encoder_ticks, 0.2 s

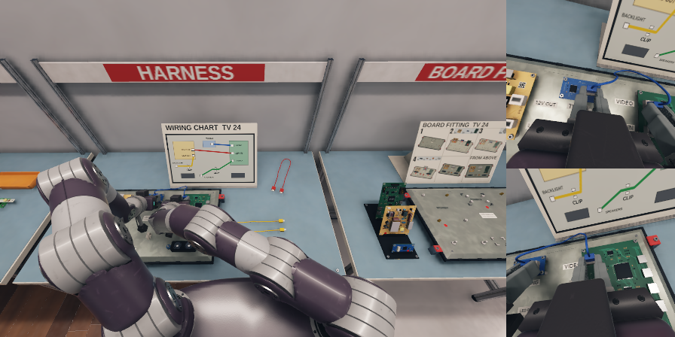R joints -61 84 -7 57 107 -43 -62, 492 283 80, 76 0 -66, -1 -100 -1, 17. L joints 37 37 43 84 -52 -33 18, 503 409 81, 69 -1 -73, -1 -100 1, 17. Torso joints 806. Base. Camera 21 4 828, 65 -1 -76, -1 -100 0
1356,3009,1969,2701,3264,1554,1338,17,2473,2472,2539,3009,1458,1676,2248,17,806,0,0,2048

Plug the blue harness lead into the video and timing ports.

1356,3013,1968,2695,3269,1553,1332,27,2475,2470,2540,3010,1458,1670,2247,27,806,0,0,2048
